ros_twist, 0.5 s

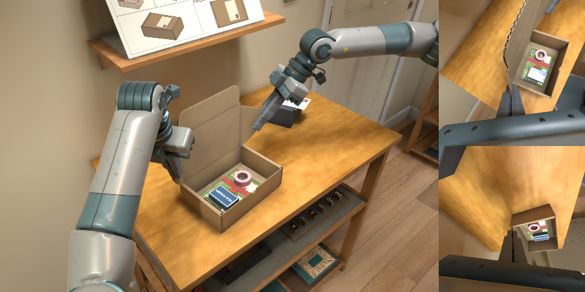R 671 -174 135, 33 46 -82, -81 59 0, 2. L 698 109 138, 16 -31 -94, -89 -46 0, 2. Base. Camera 224 455 668, 54 -57 -62, -74 -67 -3

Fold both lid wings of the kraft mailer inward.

right_twist: {linear: {x: -0.027, y: 0.034, z: -0.002}, angular: {x: 0.01, y: -0.05, z: -0.91}}
right_gripper: {position: 0.000}
left_twist: {linear: {x: -0.028, y: -0.024, z: -0.002}, angular: {x: -0.02, y: -0.04, z: 0.91}}
left_gripper: {position: 0.000}
cmd_vel: {linear: {x: 0.000, y: 0.000}, angular: {z: 0.000}}
